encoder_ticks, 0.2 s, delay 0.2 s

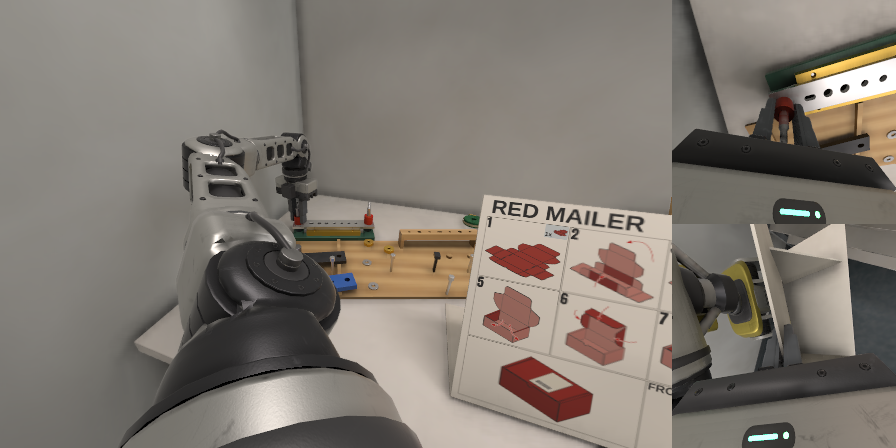R joints 130 50 -117 126 -31 74 -25, 242 -111 174, -46 35 -81, 87 0 -49, 3. L joints 63 107 -77 53 -77 85 -10, 146 754 62, -1 0 -100, 69 -73 0, 24. Torso joints 325. Base. Head 74 29. Camera 66 87 405, 25 84 -48, 96 -28 0
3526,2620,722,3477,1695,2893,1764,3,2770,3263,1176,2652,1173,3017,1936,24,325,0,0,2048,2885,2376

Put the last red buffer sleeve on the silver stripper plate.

3525,2620,722,3475,1699,2897,1763,0,2764,3265,1196,2651,1165,3031,1937,38,325,0,0,2048,2885,2376
